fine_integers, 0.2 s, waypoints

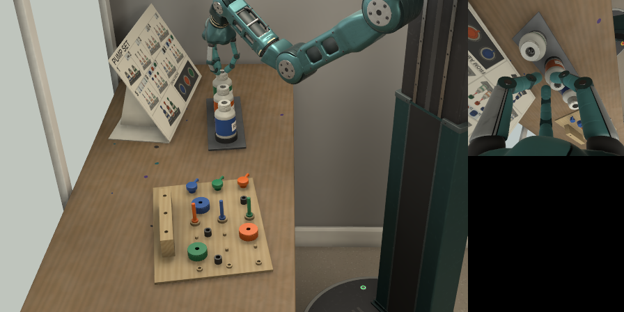R 226 -550 170, 0 -1 -100, 8 100 -1, 17, tips 0 -17 152, 15 8 152, -15 8 152. Base. Camera 1084 1072 1094, -40 -73 -56, -86 51 -5
22588,-54998,16952,1227,31369,-97,1715,0,-1686,15233,1468,847,15220,-1455,840,15233,0,0,0

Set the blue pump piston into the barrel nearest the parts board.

25180,-50470,16939,-417,31401,43,1729,0,-1773,15306,1483,872,15182,-1588,917,15309,9,0,-6
